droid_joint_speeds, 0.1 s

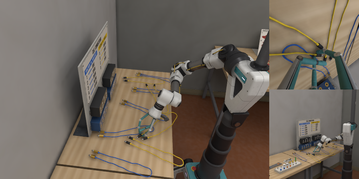R joints 40 39 -75 121 26 -73 49, 531 -30 11, 44 25 -86, 75 43 50, 36, tips 0 41 169, 13 7 199, -14 9 200. Torso joints 449. Base. Camera 672 849 1052, -7 -79 -61, -100 6 3

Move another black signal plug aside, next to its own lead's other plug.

[0.16, 0.21, 0.25, 0.27, 0.31, -0.28, 0.13, 0.80, 0.000, 0.000, 0.000, 0.000, 0.000, 0.000, 0.000, 0.000, 0.000, 0.000, 0.000, 0.000, 0.00]
